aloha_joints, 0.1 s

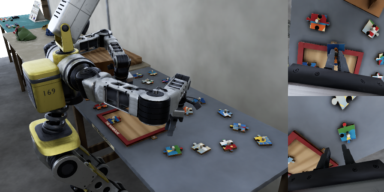R joints 100 80 -109 120 -81 86 -118, 310 -324 876, -19 10 -98, -40 -91 -1, 34. L joints 92 18 -99 121 90 -96 11, 296 68 880, 2 26 -96, 100 -4 1, 10. Torso joints 364. Base. Camera -243 -1065 1486, 46 77 -44, 85 -53 -4
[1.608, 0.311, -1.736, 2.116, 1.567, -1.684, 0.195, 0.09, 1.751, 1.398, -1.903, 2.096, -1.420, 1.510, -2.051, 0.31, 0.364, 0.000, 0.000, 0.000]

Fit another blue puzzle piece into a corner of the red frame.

[1.581, 0.183, -1.728, 2.210, 1.566, -1.685, 0.325, 0.00, 1.718, 1.468, -1.910, 2.035, -1.438, 1.527, -2.183, 0.31, 0.364, 0.000, 0.000, 0.000]
